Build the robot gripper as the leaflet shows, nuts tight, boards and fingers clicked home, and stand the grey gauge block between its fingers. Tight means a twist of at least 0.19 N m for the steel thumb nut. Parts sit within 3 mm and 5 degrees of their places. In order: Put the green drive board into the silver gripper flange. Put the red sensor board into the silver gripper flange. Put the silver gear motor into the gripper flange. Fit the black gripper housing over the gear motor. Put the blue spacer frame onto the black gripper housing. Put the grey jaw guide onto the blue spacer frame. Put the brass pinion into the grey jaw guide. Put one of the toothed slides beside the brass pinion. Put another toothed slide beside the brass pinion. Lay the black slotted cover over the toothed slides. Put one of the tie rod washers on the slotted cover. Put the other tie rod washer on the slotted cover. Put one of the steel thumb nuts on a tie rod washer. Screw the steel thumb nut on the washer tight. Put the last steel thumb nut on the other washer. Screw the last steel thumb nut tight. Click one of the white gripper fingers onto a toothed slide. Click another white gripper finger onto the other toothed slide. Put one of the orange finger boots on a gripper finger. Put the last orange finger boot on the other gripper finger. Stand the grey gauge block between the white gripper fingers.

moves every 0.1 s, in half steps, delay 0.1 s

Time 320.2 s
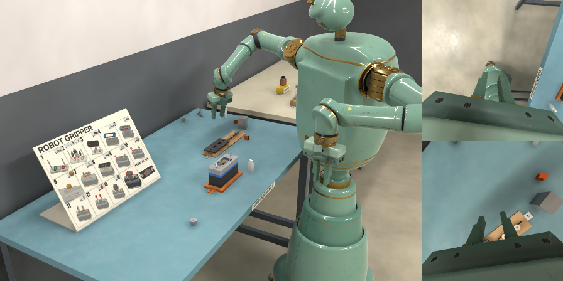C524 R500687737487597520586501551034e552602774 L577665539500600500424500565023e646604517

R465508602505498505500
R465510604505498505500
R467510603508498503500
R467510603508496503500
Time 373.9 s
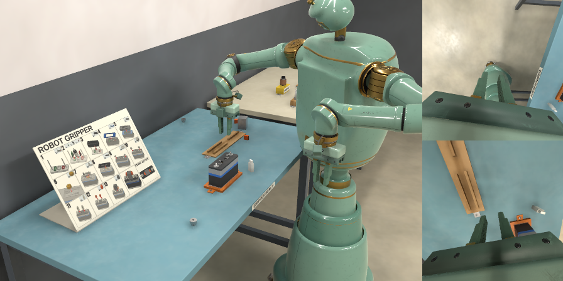C524 R509680672501600499586499449026e520625742 L577665539500600500424500565023e646604517

R496522546
R496518528
R498512514
R499506504
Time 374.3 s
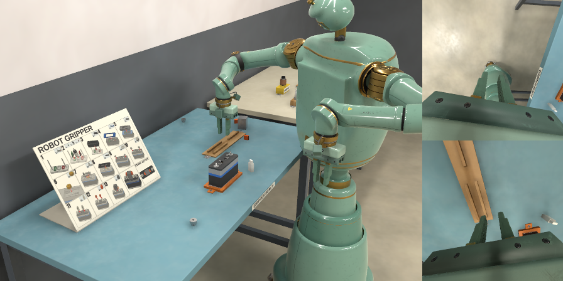C524 R508684681501600499586499449026e526624751 L577665539500600500424500565023e646604517

hold
hold
B500500501
B504502511
B509505528
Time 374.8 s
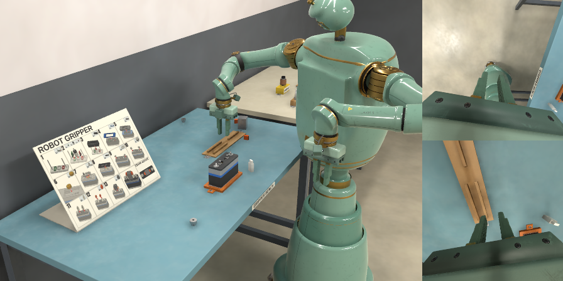C524 R507685680501600500586499450026e526624751 L577665539500600500424500565023e646604517

B513507542
B515508547
B513507541
B508504525
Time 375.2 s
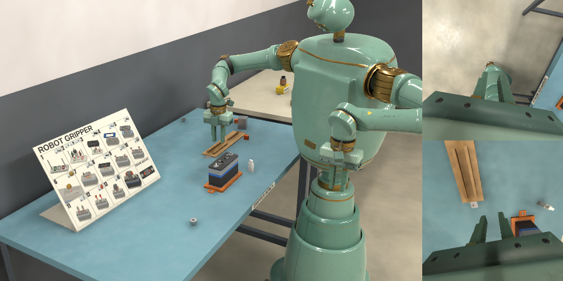C524 R501685660501600500592499461026e513624735 L588665528500600500416500555023e658604515

hold
hold
hold
hold
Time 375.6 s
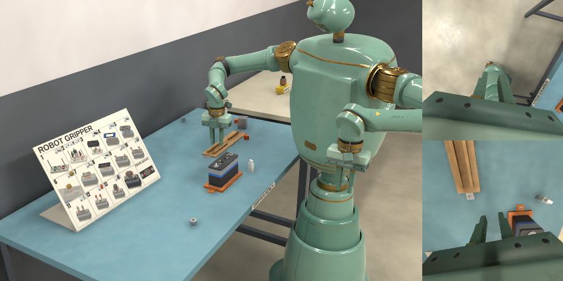C524 R500685656501600500593499463026e508624728 L591665527500600500415500553023e662604515

hold
hold
hold
hold
